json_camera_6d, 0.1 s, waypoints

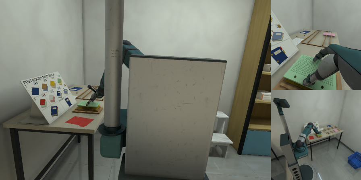R -352 92 1237, -67 69 26, 7 -29 95, 70, tips 16 1 126, 21 74 125, 4 99 126. Base. Camera 477, 6 -97 -25
{"arm": {"position": [-0.352, 0.092, 1.237], "rotation": [-0.734, -0.662, -0.148, 0.073, -0.294, 0.953], "gripper": 0.070, "thumb": [0.016, 0.001, 0.126], "index": [0.021, 0.074, 0.125], "middle": [0.004, 0.099, 0.126]}, "base": [0.000, 0.000, 0.000]}

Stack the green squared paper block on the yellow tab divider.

{"arm": {"position": [-0.352, 0.096, 1.238], "rotation": [-0.739, -0.657, -0.149, 0.073, -0.297, 0.952], "gripper": 0.056, "thumb": [0.016, 0.010, 0.127], "index": [0.021, 0.074, 0.125], "middle": [0.005, 0.091, 0.126]}, "base": [0.000, 0.000, 0.000]}
